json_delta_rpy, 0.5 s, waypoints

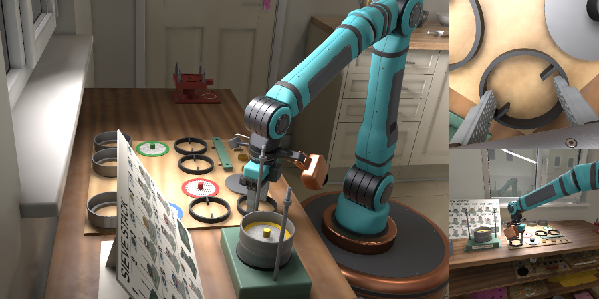R 617 238 29, 0 0 -100, -74 -67 1, 69. Camera 1098 1099 647, -37 -82 -44, -93 37 7

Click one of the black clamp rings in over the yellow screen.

{"arm": {"position": {"x": 0.0, "y": 0.0, "z": 36.0}, "rotation": {"roll": 0.0, "pitch": -0.2, "yaw": 0.0}, "grip": 0.66}}
